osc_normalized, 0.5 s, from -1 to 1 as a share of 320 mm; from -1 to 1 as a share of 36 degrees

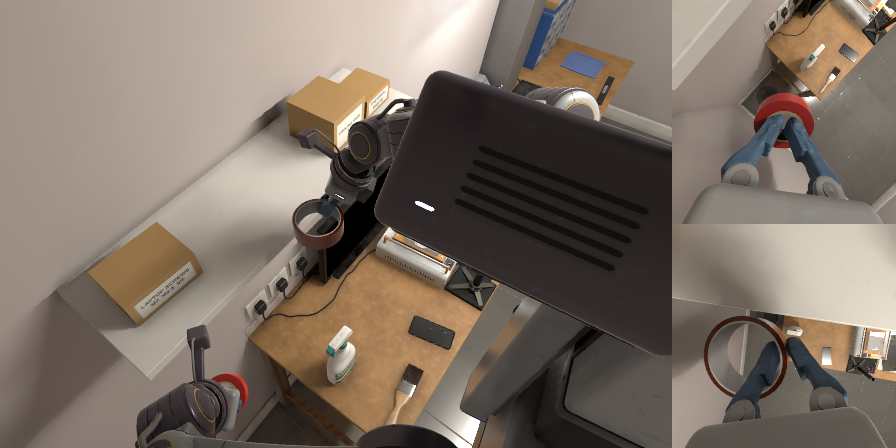R 439 -168 789, 41 11 -91, 24 -97 -1, 6. L 423 168 723, 19 -36 -91, -93 -35 -5, 2. Base. Camera 189 248 1366, 30 -53 -79, -88 -48 -1

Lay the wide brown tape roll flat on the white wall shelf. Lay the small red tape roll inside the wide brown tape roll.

[0.165, -0.044, 0.000, -0.001, 0.003, -0.055, 1.00, 0.000, 0.000, 0.000, 0.000, 0.000, 0.000, 0.88, 0.000, 0.000, 0.000]
